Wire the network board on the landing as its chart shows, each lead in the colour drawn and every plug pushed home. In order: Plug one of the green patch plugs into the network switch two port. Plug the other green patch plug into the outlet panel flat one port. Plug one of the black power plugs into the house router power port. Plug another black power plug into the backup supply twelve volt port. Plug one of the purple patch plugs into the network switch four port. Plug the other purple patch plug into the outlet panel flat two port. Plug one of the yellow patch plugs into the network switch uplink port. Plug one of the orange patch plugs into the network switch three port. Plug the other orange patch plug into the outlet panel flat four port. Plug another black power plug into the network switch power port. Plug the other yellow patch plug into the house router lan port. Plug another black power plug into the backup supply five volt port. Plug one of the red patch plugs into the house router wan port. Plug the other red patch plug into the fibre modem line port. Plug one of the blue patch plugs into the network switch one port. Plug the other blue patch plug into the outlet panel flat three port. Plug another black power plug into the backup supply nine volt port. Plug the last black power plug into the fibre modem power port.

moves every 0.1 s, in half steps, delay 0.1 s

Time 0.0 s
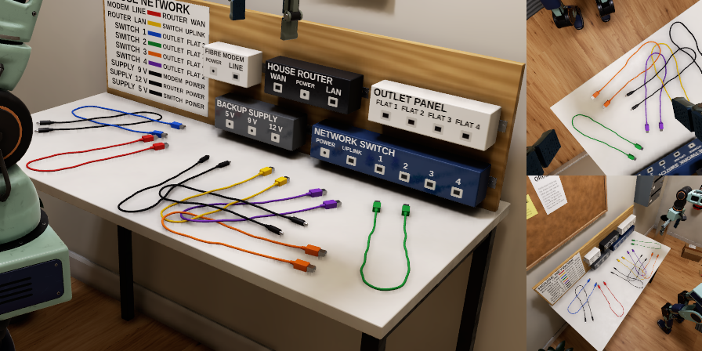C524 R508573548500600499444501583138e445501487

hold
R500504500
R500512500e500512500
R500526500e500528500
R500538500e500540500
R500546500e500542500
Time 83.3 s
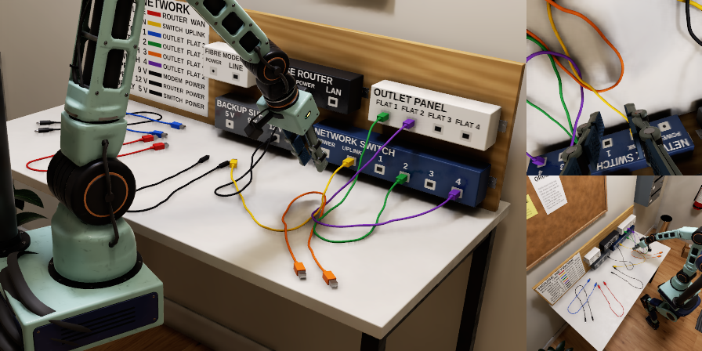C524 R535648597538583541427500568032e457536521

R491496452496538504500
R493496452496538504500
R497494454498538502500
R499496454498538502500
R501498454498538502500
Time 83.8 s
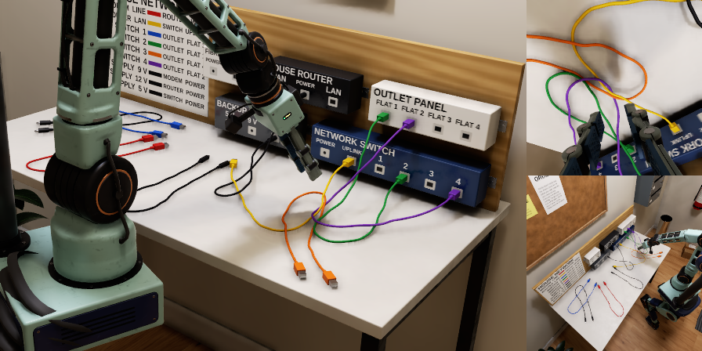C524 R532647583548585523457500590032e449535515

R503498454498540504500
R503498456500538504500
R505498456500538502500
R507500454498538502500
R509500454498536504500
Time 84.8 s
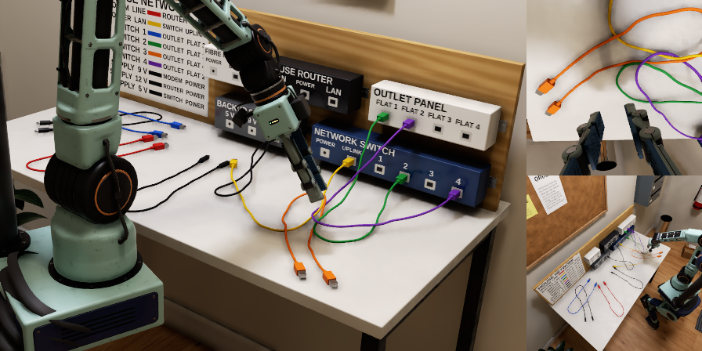C524 R535646559547588489524500597032e450535516

R511500456500536504500
R511502456500536502500
R511504454500538502500
R511506454502536502500
R511508454502536502500
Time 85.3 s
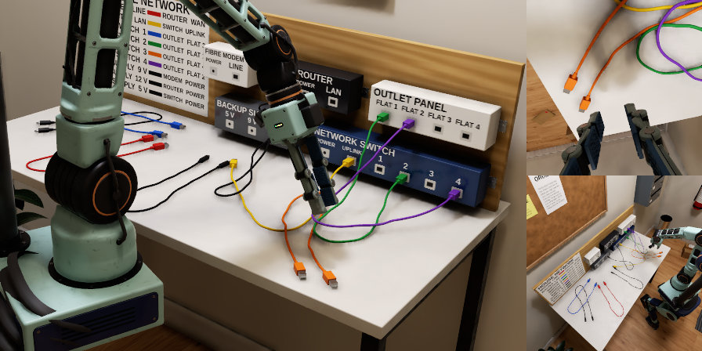C524 R538647545537589473558500581032e454536519

R511510454502538502500
R511512456500538502500
R511518458500536502500e524508526
R511524462502536500500
R506530470502534500500
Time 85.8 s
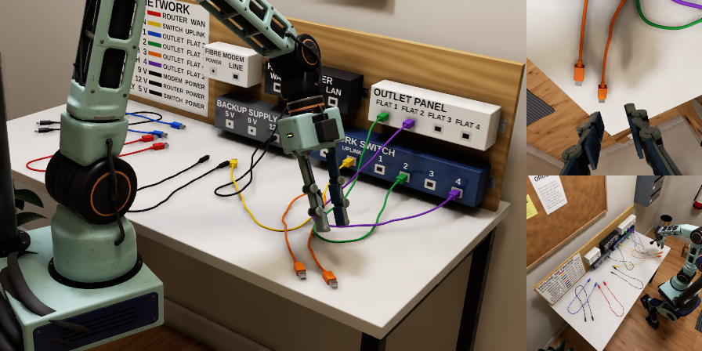C524 R541651533524590464583500556032e461538525

R506534476502532500500
R504536486500526500500
R502536492500518500500
R502526498500510500500
R500512500502504500500
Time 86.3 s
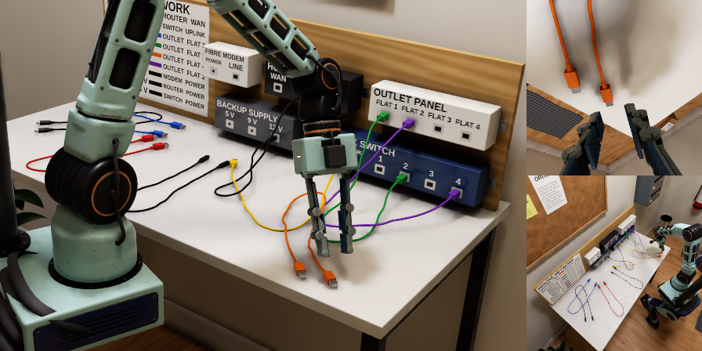C524 R542660528514590460594500534032e469541531

R500502502
R500498500500500500500
hold
R500500500
R496510502
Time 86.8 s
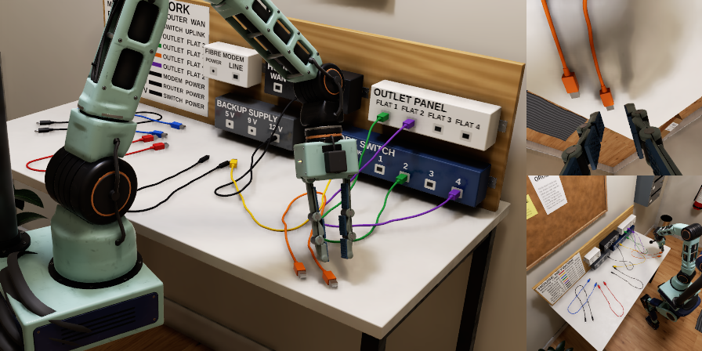C524 R543661528514591460594500533032e469541531

R488526506500502500500
R486538506
R492542502
R498536500
R502522500
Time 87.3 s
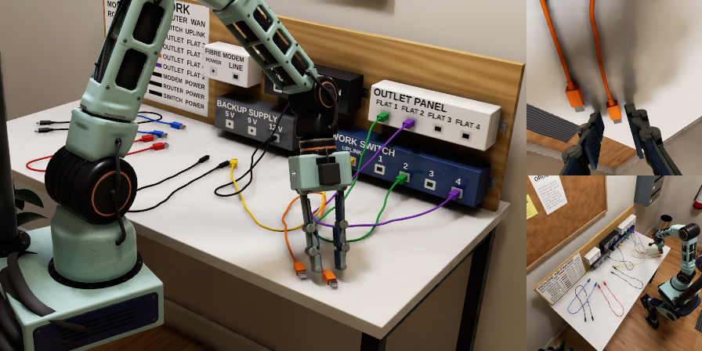C524 R540669529513591460595500532032e472544536

R500512500
hold
hold
hold
R500506500500500500490
R500506500500500500490
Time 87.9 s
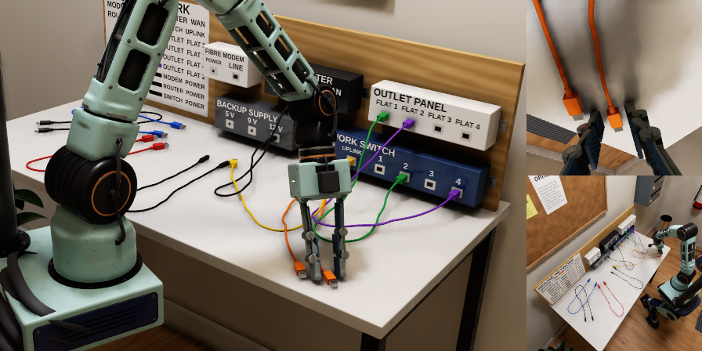C524 R540670529514591460595500532032e473544536

R500508500500500500490
R500506500500500500478
hold
hold
hold
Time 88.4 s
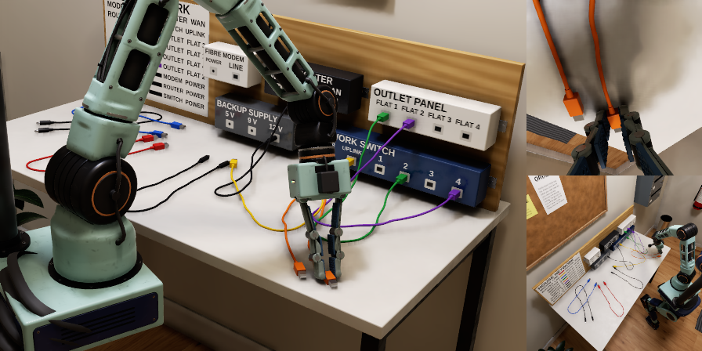C524 R540670529514590460595500532015e473544537

hold
hold
hold
R502484500
R502464500500496500500
R502450504500486500500
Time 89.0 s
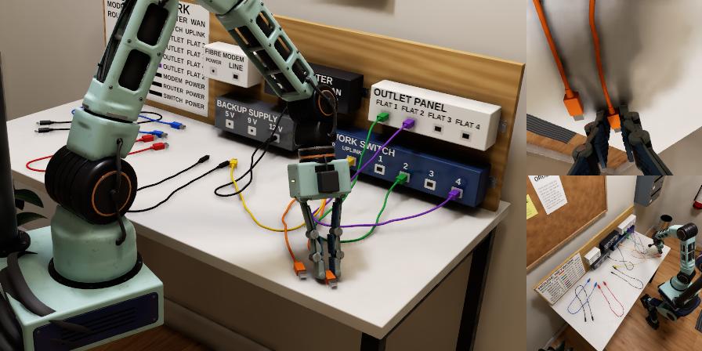C524 R541668529514590460595500532015e471543534

R504448508500474500500
R508456512498466500500
R510466514498464500500
R514472518498464500500
R514474522500464500500
